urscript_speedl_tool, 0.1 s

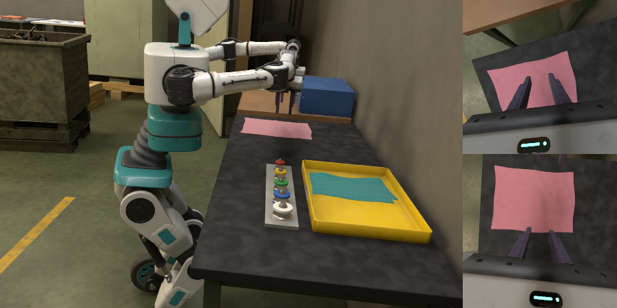R 258 441 1690, 8 92 38, 98 0 -21, 44. L 301 441 1889, 4 98 20, 98 0 -21, 44. Base. Camera 567, 2 36 93, 100 -7 0

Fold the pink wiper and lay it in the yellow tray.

speedl(in_tool([-0.005, 0.005, -0.001, 0.00, 0.00, 0.00]), a=5) # right
rq_move(168) # right
speedl(in_tool([-0.004, 0.006, 0.000, 0.00, 0.00, 0.00]), a=5) # left
rq_move(167) # left
set_base([0.000, 0.000, 0.28])
